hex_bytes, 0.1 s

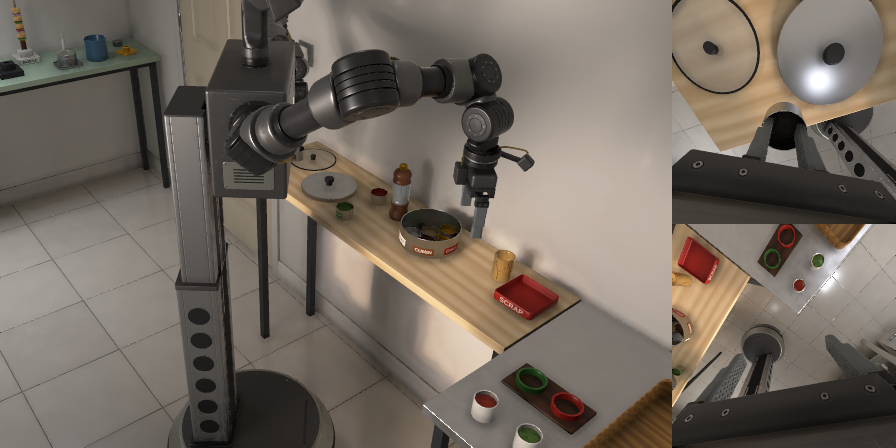R 297 708 1141, 0 100 0, 0 0 -100, 110. L -100 1057 2108, 1 100 1, 11 1 -99, 31. Base. Camera 1185, 2 54 84, 100 -4 0

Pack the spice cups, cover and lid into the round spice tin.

8008008008008008000008C18E179F7F67FD830B14800800800
